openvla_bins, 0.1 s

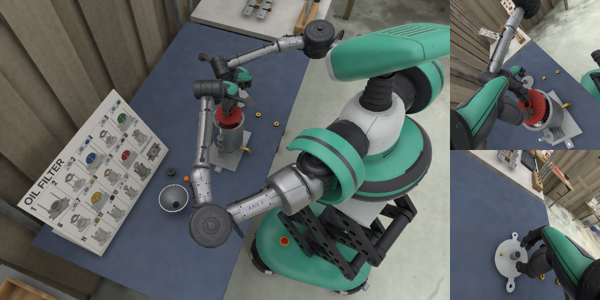R 46 -236 1278, 1 54 84, 68 -62 39, 33, tips 15 23 124, 24 70 125, 6 71 126, -10 40 66, -22 39 60. L 12 -125 1028, 0 53 85, -37 79 -49, 18, tips 15 -30 124, 24 -62 125, 7 -63 125, -10 -43 56, -22 -42 51. Base. Camera 1810, -1 -52 -85

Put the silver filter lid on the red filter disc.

128 130 135 128 128 127 86 128 128 128 128 128 128 128 128 128 128 128 128 128 128 128 127 131 132 129 126 129 6 128 128 128 128 128 128 128 128 128 128 128 128 128 128 128 128 128 128
